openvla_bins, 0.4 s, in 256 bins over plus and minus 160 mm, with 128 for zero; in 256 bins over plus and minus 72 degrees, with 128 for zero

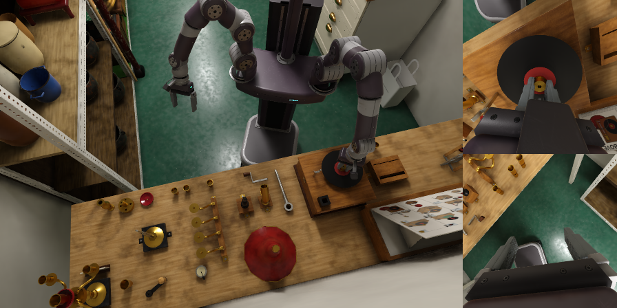R -219 -224 1263, 0 76 66, -92 -26 30, 94. L 488 55 1172, 6 40 91, 93 32 -20, 24. Base. Camera 1289, -5 -40 -92

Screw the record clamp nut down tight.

128 128 128 128 128 128 255 128 128 129 132 152 182 50 128 128 128
